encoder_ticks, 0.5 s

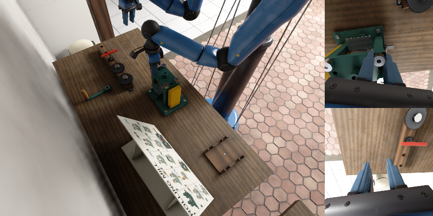R joints 30 0 124 0 -114 38, 394 -396 241, 15 -8 -99, 92 39 11, 34. L joints -43 12 97 0 -109 -147, 392 -73 173, 0 0 -100, -18 -98 0, 23. Torso joints 833. Base. Camera 624 548 880, -21 -48 -85, -91 42 -1
2389,2052,3453,2050,749,2477,34,1562,2186,3147,2050,811,370,23,833,0,0,2048

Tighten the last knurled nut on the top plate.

2390,2053,3453,2050,750,2476,34,1563,2184,3149,2050,812,352,36,833,0,0,2048
